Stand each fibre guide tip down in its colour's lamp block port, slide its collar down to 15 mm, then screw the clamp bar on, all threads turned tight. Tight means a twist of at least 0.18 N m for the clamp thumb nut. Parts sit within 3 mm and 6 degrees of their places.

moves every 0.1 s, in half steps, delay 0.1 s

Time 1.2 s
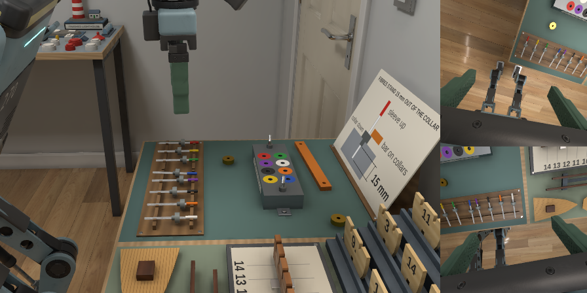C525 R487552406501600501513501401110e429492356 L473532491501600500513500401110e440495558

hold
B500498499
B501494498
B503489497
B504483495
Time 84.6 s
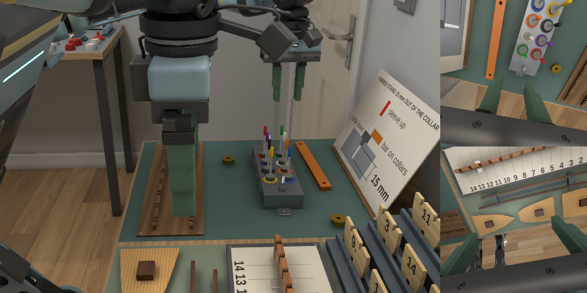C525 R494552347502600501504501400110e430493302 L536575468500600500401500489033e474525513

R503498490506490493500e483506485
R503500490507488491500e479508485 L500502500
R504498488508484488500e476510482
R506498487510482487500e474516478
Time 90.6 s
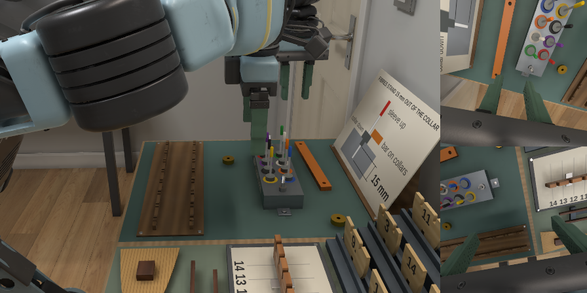C525 R519568407500600500505500400110e486520337 L544576469500600500401500487033e480525513

hold
hold
R494496502
hold
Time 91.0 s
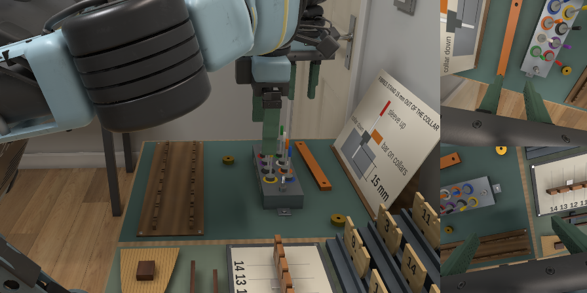C525 R519567407500600500505500400110e487520337 L543575470501600500401501487033e481525513

hold
hold
hold
hold
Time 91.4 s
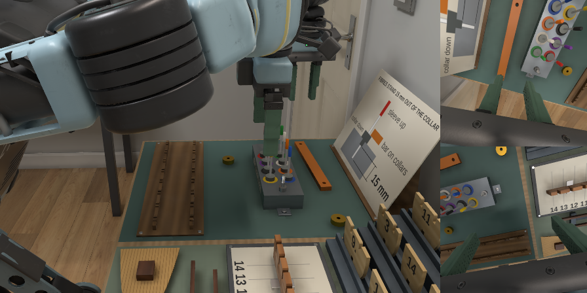C525 R519568407500600500505500400110e487520337 L544575470500600500401500487033e481525513

hold
L514526510500500500508
L526556518500502500500
L526590520
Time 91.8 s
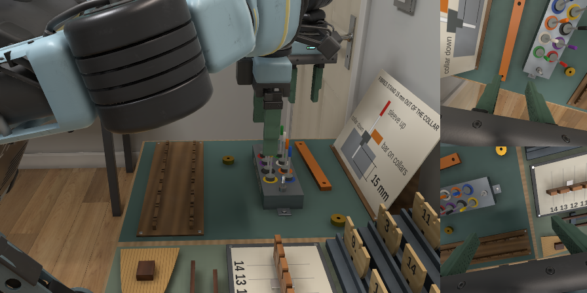C525 R519568407500600500505500400110e487520337 L547581471500600500401500487041e482528512

L521608516e509552497
L512596510
L505564502
L500532500
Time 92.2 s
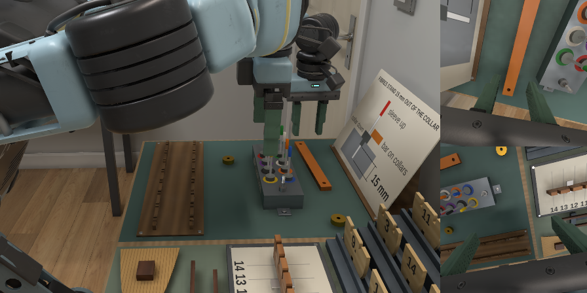C525 R519568407500600500505500400110e487520337 L550600474500600500401500488041e484538512

hold
L500500500
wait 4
L499498498
hold
hold
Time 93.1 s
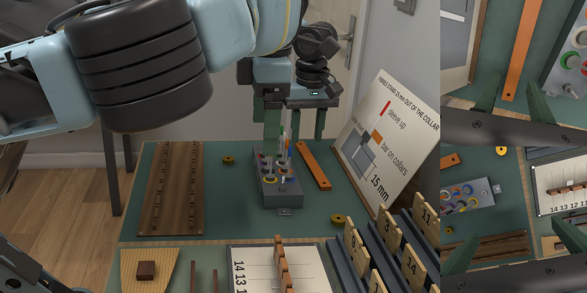C525 R519568407500600500505500400110e487520337 L550601473500600500401500488041e484539512

hold
L502520487501502502500
L504538475501502502492
L503540478
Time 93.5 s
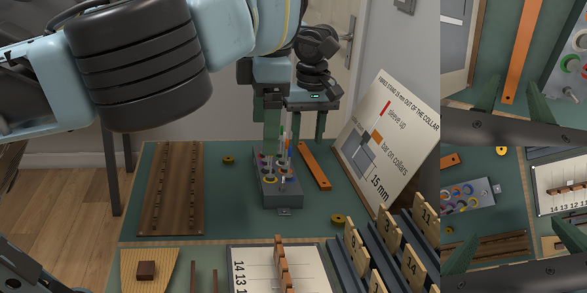C525 R519568407500600500505500400110e487520337 L550605471499600500401499489037e485541509

L502528489
L501520496
L500512500
hold
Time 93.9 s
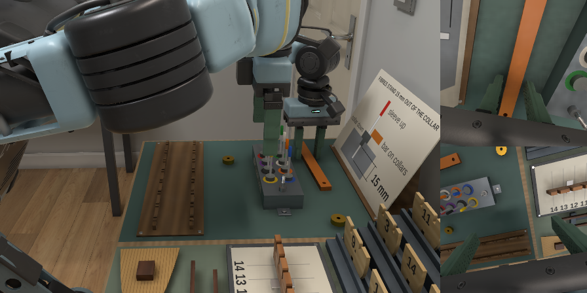C525 R519568407500600500505500400110e487520337 L550610469499600500401499489033e485544507

hold
L500500500500500500468
hold
hold
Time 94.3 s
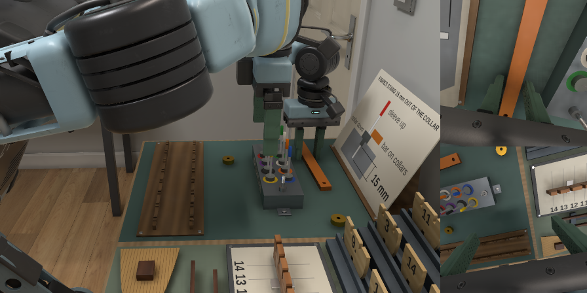C525 R519568407500600500505500400110e487520337 L550610469500600500401500489022e485544507

hold
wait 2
L500478500
L500454500e496472506
L499426498e497454503
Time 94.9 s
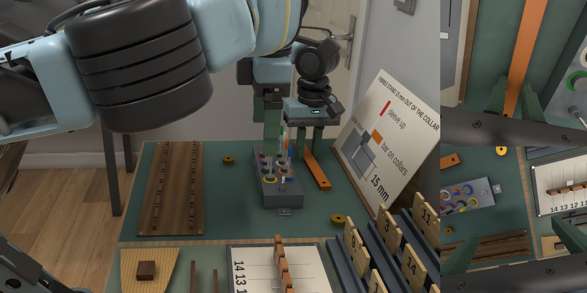C525 R519568407500600500505500400110e487520337 L550605469500600500401500489021e485541508

L495410498500502500500
L488402491
L477408483500504500500
L456424467
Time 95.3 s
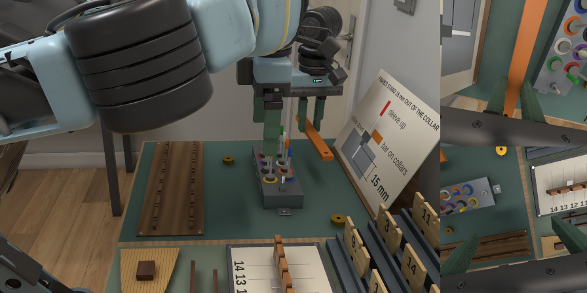C525 R519568407500600500505500400110e487520337 L548588468500600500401500490021e483531509

L440446456500504500500e487462517
L429474449501506502500e488470515
L428500447499506503500
L449522463
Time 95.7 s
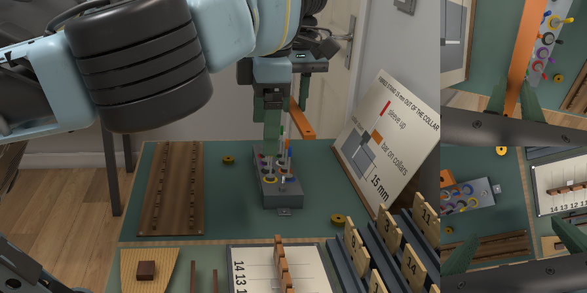C525 R519568407500600500505500400110e487520337 L533579457500600500400500494021e481525513

L472536480498504501500
L488544491
L497546497
L500542500
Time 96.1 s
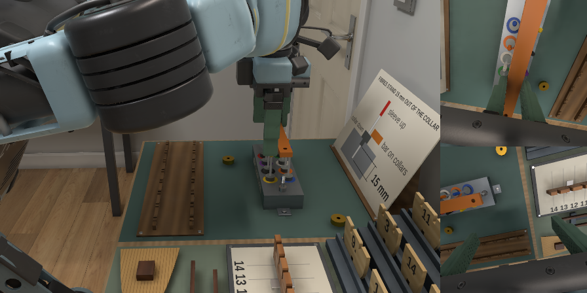C525 R519568407500600500505500400110e487520337 L530586454500600500400500496021e482529514

L500538500e505512496
L500528500
L500514500
hold
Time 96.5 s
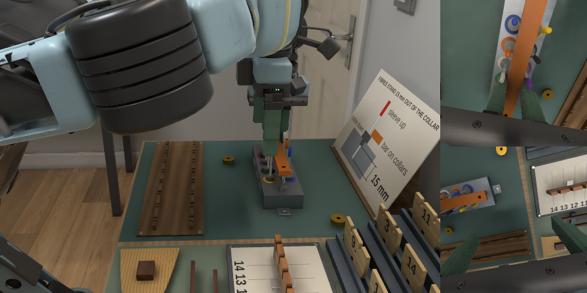C525 R519568407500600500505500400110e487520337 L530594454500600500400500496021e482531514

hold
hold
L502500499
L502502499
L502506499
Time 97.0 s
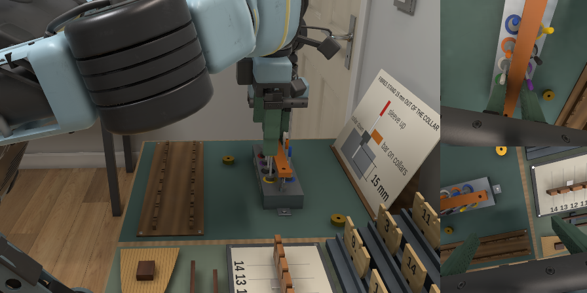C525 R519568407500600500505500400110e487520337 L530594454500600500400500496021e482532514

L500508500
L500510500
L500512500
L500512500
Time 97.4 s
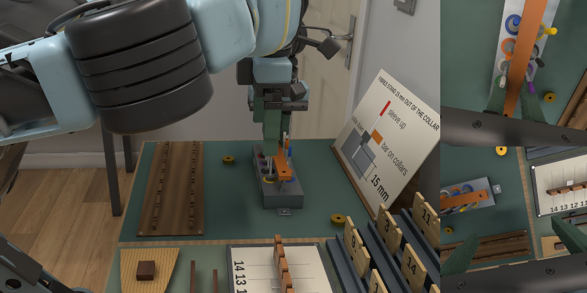C525 R519568407500600500505500400110e487520337 L530597454500600500400500496021e482533513

L500512500
L500512500
L500512500
L500510500
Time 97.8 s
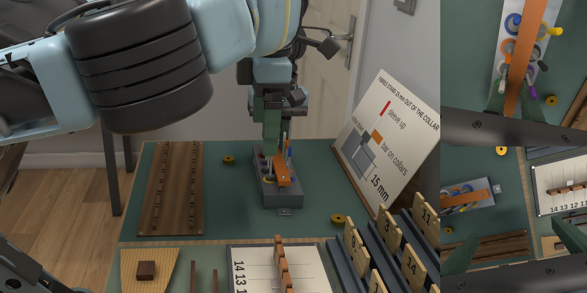C525 R519568407500600500505500400110e487520337 L530599454500600500400500496021e483534513

L500512500
L500518500
L500520500
L500500500500500500500
